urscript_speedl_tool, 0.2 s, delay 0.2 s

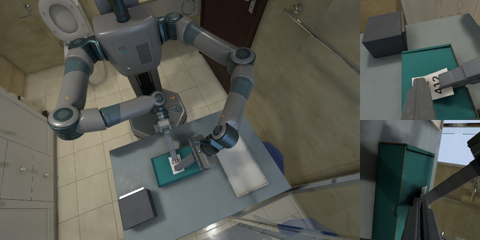R -65 721 203, 28 45 -85, 15 -89 -43, 2. L -48 724 157, -67 70 -26, -33 3 94, 0. Base. Camera 797, -5 88 47, 100 6 0

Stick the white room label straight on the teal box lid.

speedl(in_tool([-0.002, -0.005, -0.007, 0.00, 0.00, 0.00]), a=5) # right
rq_move(225) # right
speedl(in_tool([0.002, 0.003, 0.000, 0.00, 0.00, 0.00]), a=5) # left
rq_move(255) # left
set_base([0.000, 0.000, 0.00])
